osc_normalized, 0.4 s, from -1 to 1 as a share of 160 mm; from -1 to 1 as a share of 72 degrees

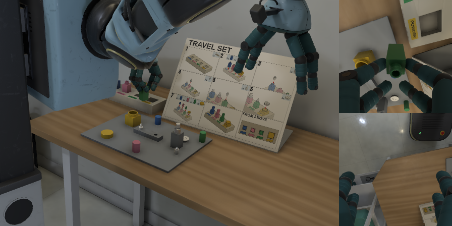R 259 -397 1137, 0 0 -100, 0 100 0, 112, tips 19 -66 131, 19 66 131, -19 66 131, -19 -66 131. L 488 212 874, -3 -20 -98, 99 -10 -1, 21, tips 19 19 131, 19 -18 131, -19 -13 129, -19 13 129. Base. Camera -348 -750 1350, 64 65 -41, 73 -68 6

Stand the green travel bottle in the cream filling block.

[0.000, 0.000, 0.000, 0.000, 0.000, 0.000, -1.00, 0.000, 0.000, 0.000, 0.000, 0.000, 0.000, 0.000, 0.000, 0.000, 0.000, 0.000, 0.000, 0.264, 0.436, -0.047, 0.001, -0.003, 0.168, 0.91, 0.000, 0.001, -0.001, 0.000, 0.005, -0.004, 0.000, -0.004, -0.001, 0.000, 0.004, -0.001, 0.000, 0.000, 0.000]
